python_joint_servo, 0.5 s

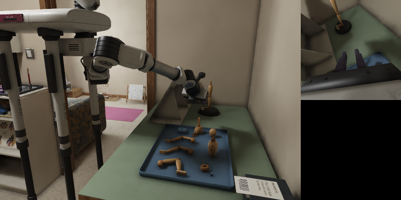R joints 60 113 -106 113 -30 28 -57, 747 107 155, 24 72 -65, 95 -32 0, 26. Torso joints 669. Base. Camera 786 -991 477, -25 93 -28, 96 26 -1
arm.servo_j([1.047, 1.967, -1.846, 1.971, -0.530, 0.490, -0.991])
arm.gripper.move(0.026)
torso.move(0.669)
base.move(0.000, 0.000, 0.000)

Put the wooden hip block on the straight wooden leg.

arm.servo_j([1.227, 1.891, -1.922, 2.021, -0.596, 0.453, -1.062])
arm.gripper.move(0.032)
